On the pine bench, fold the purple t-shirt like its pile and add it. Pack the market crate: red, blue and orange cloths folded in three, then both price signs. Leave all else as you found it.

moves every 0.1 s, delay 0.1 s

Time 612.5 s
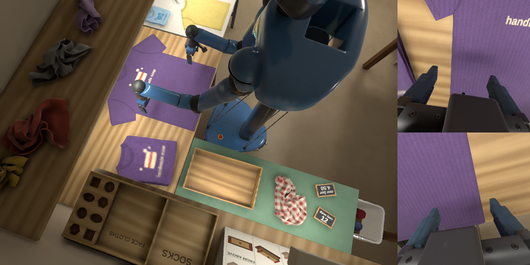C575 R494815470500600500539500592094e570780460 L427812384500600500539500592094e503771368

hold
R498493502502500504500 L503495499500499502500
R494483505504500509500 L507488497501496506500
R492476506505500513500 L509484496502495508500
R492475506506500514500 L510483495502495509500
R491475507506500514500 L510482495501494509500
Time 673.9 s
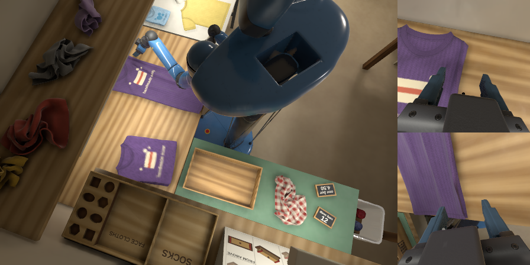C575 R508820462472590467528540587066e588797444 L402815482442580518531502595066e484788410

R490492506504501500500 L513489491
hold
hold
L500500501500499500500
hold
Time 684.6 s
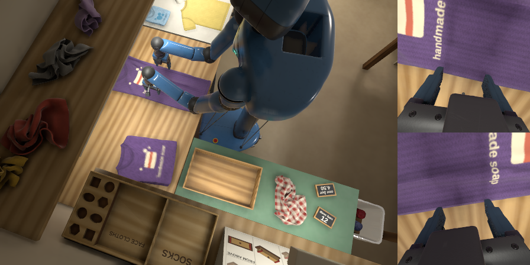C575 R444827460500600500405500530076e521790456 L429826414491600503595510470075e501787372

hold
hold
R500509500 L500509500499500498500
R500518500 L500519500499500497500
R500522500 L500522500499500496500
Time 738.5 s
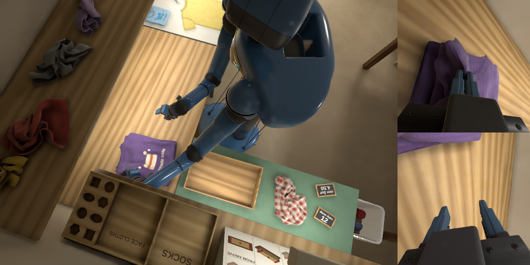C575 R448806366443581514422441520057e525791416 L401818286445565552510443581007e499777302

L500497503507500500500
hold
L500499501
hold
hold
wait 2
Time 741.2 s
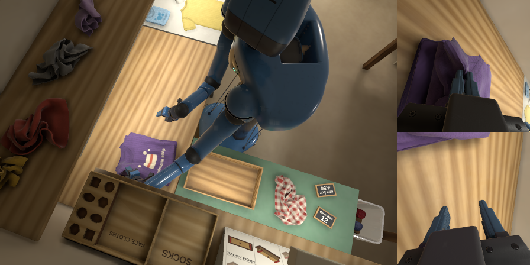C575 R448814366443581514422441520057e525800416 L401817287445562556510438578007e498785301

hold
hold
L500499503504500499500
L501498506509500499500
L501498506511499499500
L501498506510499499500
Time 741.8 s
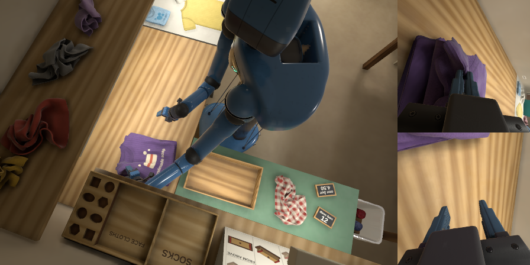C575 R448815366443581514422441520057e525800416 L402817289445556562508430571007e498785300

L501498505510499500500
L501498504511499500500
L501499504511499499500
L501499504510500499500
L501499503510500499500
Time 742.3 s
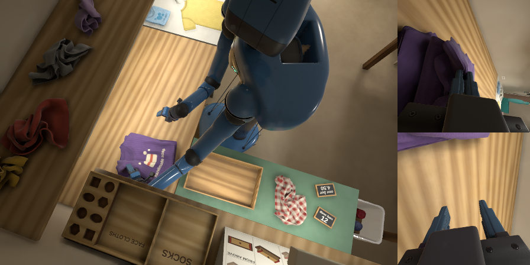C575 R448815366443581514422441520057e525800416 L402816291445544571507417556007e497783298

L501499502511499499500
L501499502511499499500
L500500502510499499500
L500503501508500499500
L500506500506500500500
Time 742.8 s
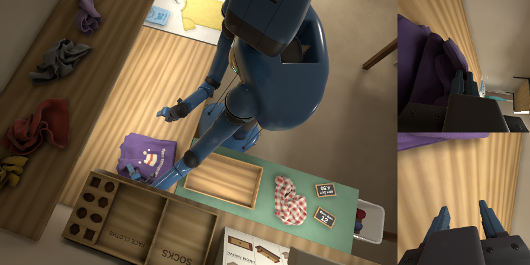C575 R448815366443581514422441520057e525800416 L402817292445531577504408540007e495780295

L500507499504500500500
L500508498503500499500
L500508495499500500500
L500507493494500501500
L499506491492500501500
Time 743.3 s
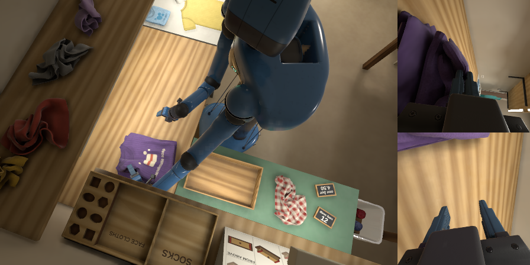C575 R448815366443581514422441520057e525800416 L402821290445530578505408539006e493776292

L498505490492500501500
L498505489492500501500
L498506489492500500500
L498506490491499500500
L499506490490500501500
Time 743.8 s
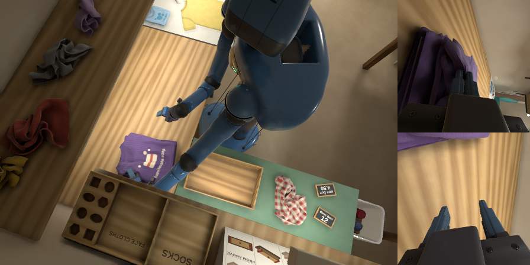C575 R448815366443581514422441520057e525800416 L401824284444541572506416553006e492774291

L499506490490500502500
L498505490490500502500
L499506491490500501500
L498505491491500501500
L499503494494500501500
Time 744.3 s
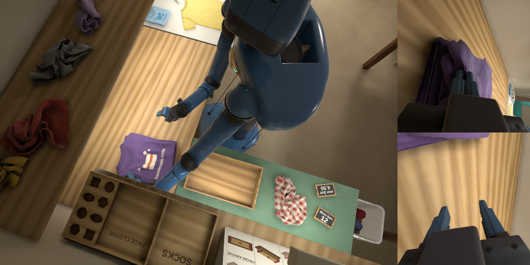C575 R448815366443581514422441520057e525800416 L400827279443552563508427568006e493775291

L500500498498500500500
hold
L500500500
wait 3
L500500500500500500515
hold
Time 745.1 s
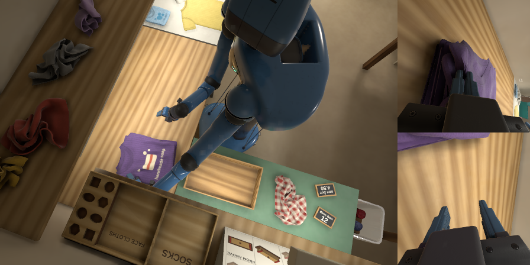C575 R448815366443581514422441520057e525800416 L400828278443553563508428569006e492775291

hold
L500499500
hold
hold
hold
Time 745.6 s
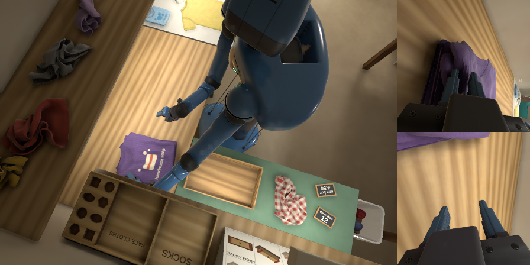C575 R448815366443581514422441520057e525800416 L400828278443553563508428569021e492775291

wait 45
L502493491495500501503
L505487482489499501511
L509485482487500501500
L512486487487500500521
L513486491487501498500
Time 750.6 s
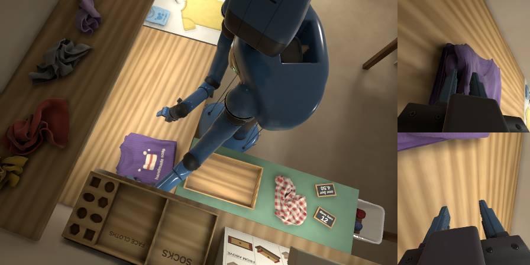C575 R448815366443581514422441520057e525800416 L403822272442562553509440579039e498781294

L514487493487501497510
L514488494487502497500
L515488494486502497511
L515488495486502497500
L516488496487502497510
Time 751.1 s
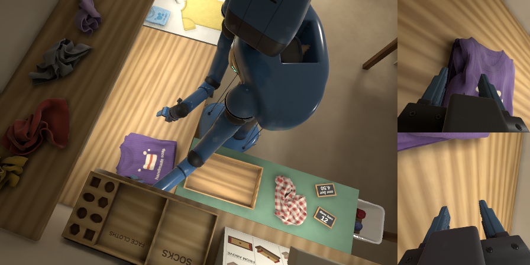C575 R448815366443581514422441520057e525800416 L411815268447576536508462592063e502786298

L516489497487502497500
L517489498487501497510
L518489500487501497500
L519489502486502497511
L520490504486502497500
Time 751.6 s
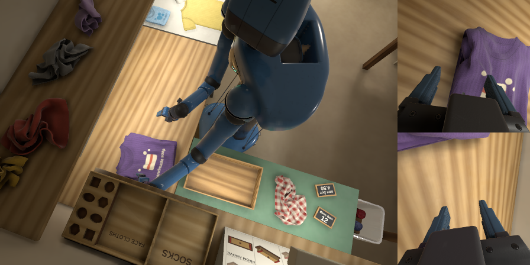C575 R448815366443581514422441520057e525800416 L420809267452586517509486599090e506791304

L520491505488502497500
L513495504493501498500
hold
L500500500500500500500
hold
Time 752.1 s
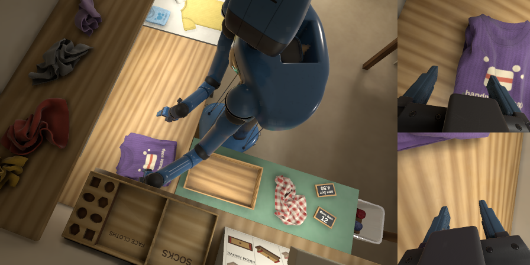C575 R448814366443581514422441520057e525800416 L427806269455589505511500599094e508794308

R498500499499501500500
R492501494495505501500
R484502487491510503500
R481503484489512503500
R481503483489512503497
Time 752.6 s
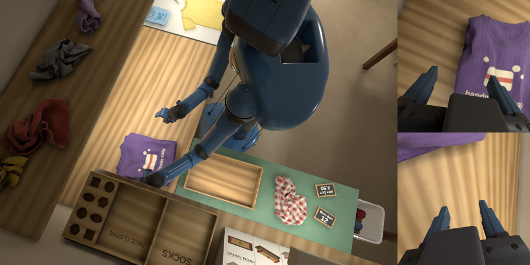C575 R443815362442581513426442533057e521798412 L427806269455589505511500599094e508794308

R481502484489512504500
R482501485489512504500
R483501486489511503500
R483502486489511503500
R482501486488512503500
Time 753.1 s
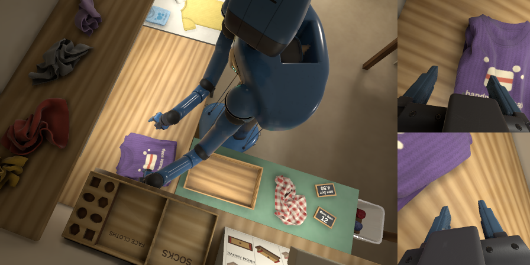C575 R433817353440579510440447560054e515793406 L427806269455589505511500599094e508794308

R482501486488512502500
R483501486488511502500
R484501487488511502497
R484501488488511502497
R484501488488511502500
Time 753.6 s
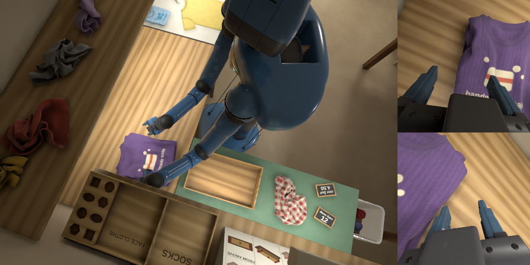C575 R423818346439579506458462582054e509788401 L427806269455589505511500599094e508794308

R484500488488511502500
R484499489488512502500
R484499489488512501500
R484499489488511500500
R484499489488511500500
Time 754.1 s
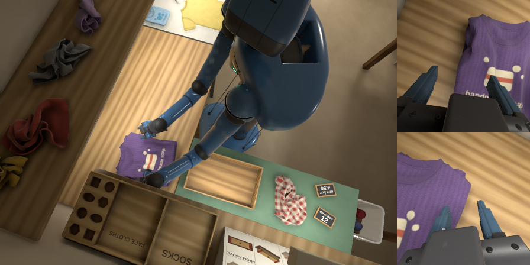C575 R414818339437578502480481596051e503781397 L427806269455589505511500599094e508794308

R483499489488511501500
R483499489487511501500
R485499490487511500497
R488498492488511500500
R491499495489510501500
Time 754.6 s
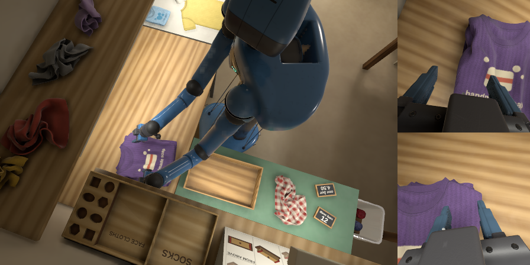C575 R405818333437578497501504600051e497773393 L427806269455589505511500599094e508794308

R495505497491507501500
R498512499494504500500
R500525500498502500500
R500534500
R501524500500500500500
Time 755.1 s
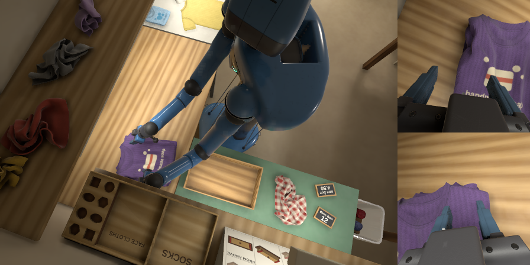C575 R403826332436577495511515598048e495771392 L427806269455589505511500599094e508794308

hold
hold
hold
R500500500
hold
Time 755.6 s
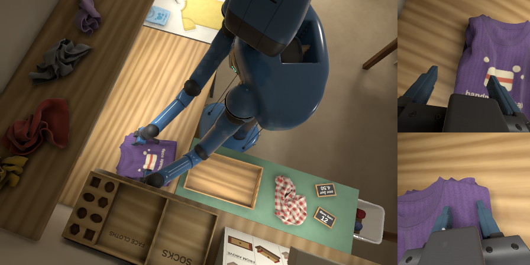C575 R403830332436577495511516598048e495771392 L427806269455589505511500599094e508794308

R500501500
R500502500
R500503500
R500503500
R501504500
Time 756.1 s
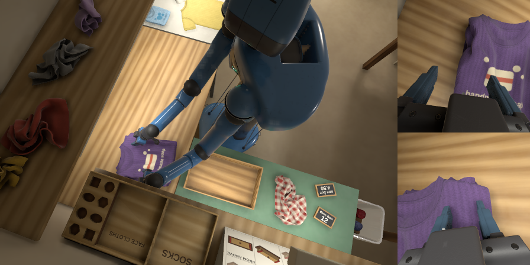C575 R403831332436577495511515598048e495770391 L427806269455589505511500599094e508794308

R500504500
R500505501
hold
hold
hold
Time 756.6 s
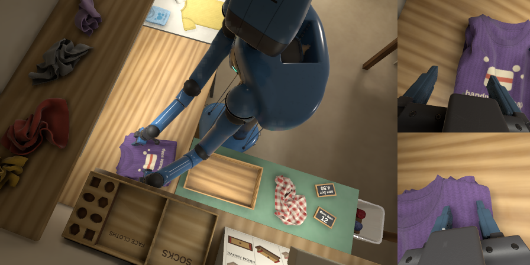C575 R403832332436576495511516598048e495770391 L427806269455589505511500599094e508794308

hold
hold
hold
hold
R500504501500500499495
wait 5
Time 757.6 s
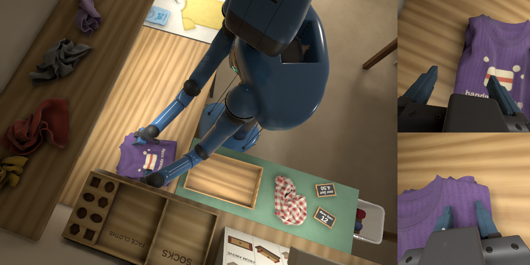C575 R403832332436577496511515598043e495770391 L427806269455589505511500599094e508794308

hold
hold
hold
R500504500
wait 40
R500505499499500500494
R500504498
R500504498500500500490
R500504497500500499490
R500503496499499499490
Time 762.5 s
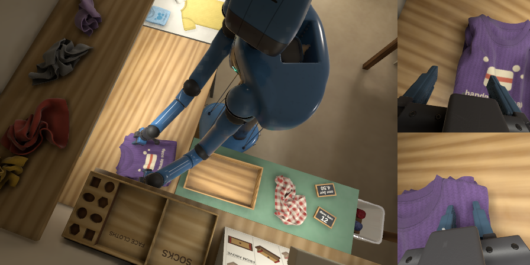C575 R403832332436576496512515598031e494768390 L427806269455589505511500599094e508794308

R500504496
R500503497499500500495
R501503497
R500503496500500500493
R500503496
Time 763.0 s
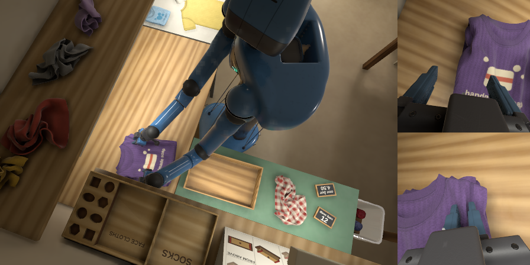C575 R403832331436576495512516598014e493766389 L427806269455589505511500599094e508794308

R500504496500500499496
R500503496
R501503497
R501504497
R500504496
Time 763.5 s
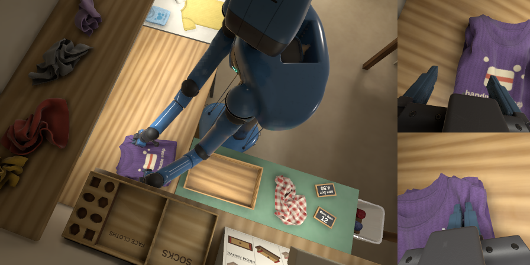C575 R403832329436577496512515598009e492762387 L427806269455589505511500599094e508794308

hold
R501503497
hold
R501504499
hold
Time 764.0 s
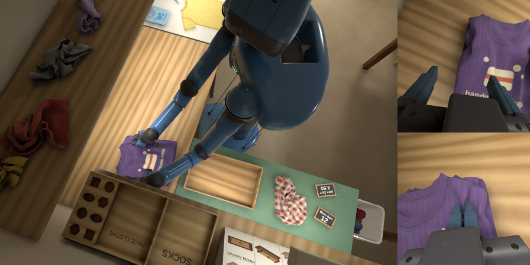C575 R402832328436577496512515598009e491759385 L427806269455589505511500599094e508794308

R501504499
R501504499499499500495
hold
hold
R501504500500500499500
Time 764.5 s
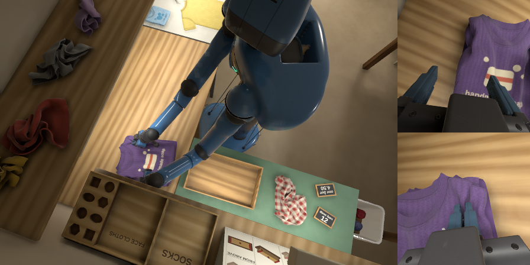C575 R402832328435576495511516598009e492761386 L427806269455589505511500599094e508794308

hold
hold
hold
R501500499495500500500
R500496498491500500500
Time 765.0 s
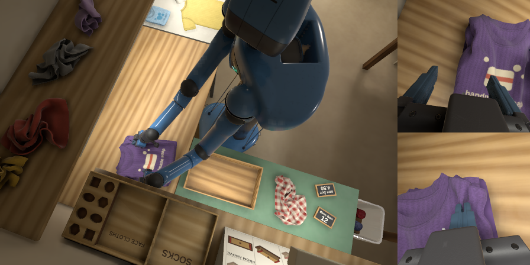C575 R402832328436576495511517598004e493764387 L427806269455589505511500599094e508794308

R500493498489500501500
R500490497489500501500
R500490497489500501500
R500491497488500501500
R500493497488500502500
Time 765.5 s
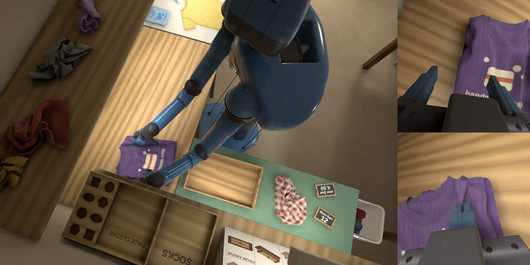C575 R403828326435573480511536593004e497776395 L427806269455589505511500599094e508794307

R500493496489500502500
R500493496489500501500
R500494496489500501500
R499495496489499501500
R500496496488499501500
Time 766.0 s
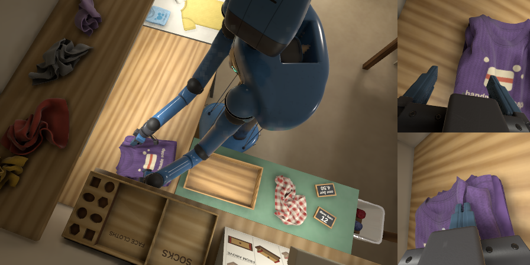C575 R403824324433566465510555583004e500781400 L427806269455589505511500599094e508794308

R500495495488500501500
R500496494489500502500
R500495494489500502500
R500496494489500501500
R500496494489499501500
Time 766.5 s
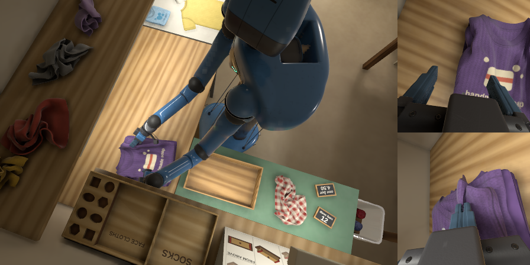C575 R402822321432555452509572569004e501784404 L427806269455589505511500599094e508794308

R500496495488499501500
R500496496488500501500
R500497497489500501500
R500498497489500502500
R500498498489500502500
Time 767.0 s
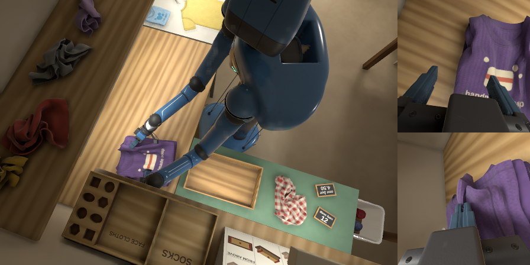C575 R402820319431542441507585553004e502787406 L427806269455589505511500599094e508794308

R501501499490499501500
R501505500492499501500
R500508502495500501500
R500509504497501500500
R501508506501500500500
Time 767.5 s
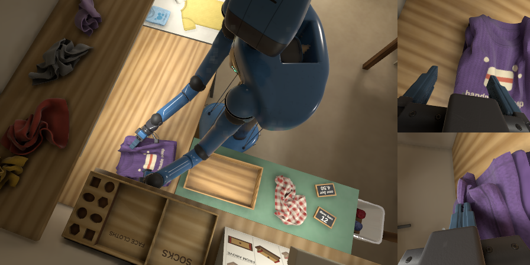C575 R402822319431532435505592540004e503787408 L427806269455589505511500599094e508794308

R501507507505500500500
R501505509506500499500
R501505510506500499500
R501506510507500499500
R501506509508500499500
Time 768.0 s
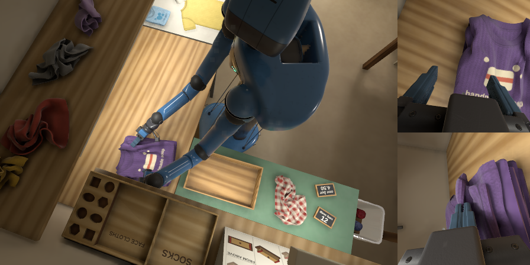C575 R403826323431538438506588548004e504789410 L427806269455589505511500599094e508794308

R501505510509500499500
R501505510510500499500
R501505510511500499500
R500505510511500498500
R500503507507500499500
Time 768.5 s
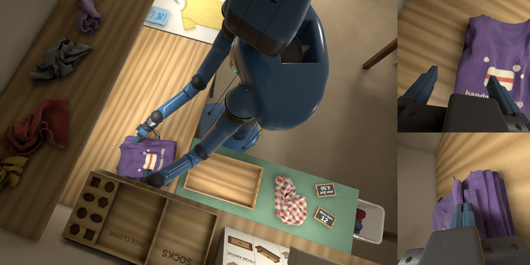C575 R403829329432551447508577563003e504790410 L427806269455589505511500599094e508794308

hold
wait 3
R500500500500500500516
hold
hold
hold
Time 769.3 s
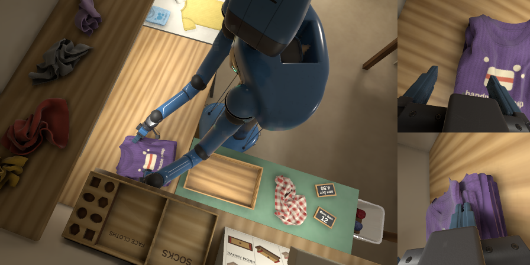C575 R403830330432553449508575566013e504790410 L427806269455589505511500599094e508794308

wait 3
L500500500
hold
hold
R506497511504500499505
R511493521509500499512
